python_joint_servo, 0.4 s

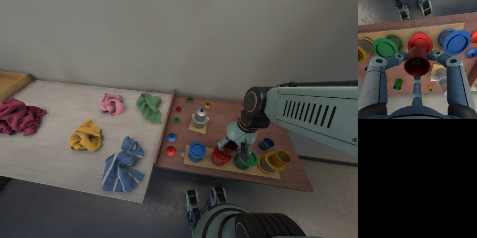R joints 6 -20 137 1 52 -47, 234 -25 970, 0 -1 -100, 76 65 -1, 46, tips 0 -31 146, 26 15 146, -28 16 146. Torso joints 185. Base. Camera 51 203 1426, 60 -6 -80, -10 -100 0
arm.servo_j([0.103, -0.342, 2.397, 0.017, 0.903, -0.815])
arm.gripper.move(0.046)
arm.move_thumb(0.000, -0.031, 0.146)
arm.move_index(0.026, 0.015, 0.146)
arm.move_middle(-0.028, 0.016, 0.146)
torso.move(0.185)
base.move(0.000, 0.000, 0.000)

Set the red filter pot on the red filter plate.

arm.servo_j([0.068, -0.311, 2.435, 0.018, 0.835, -0.782])
arm.gripper.move(0.032)
arm.move_thumb(0.000, -0.023, 0.144)
arm.move_index(0.016, 0.009, 0.142)
arm.move_middle(-0.017, 0.009, 0.143)
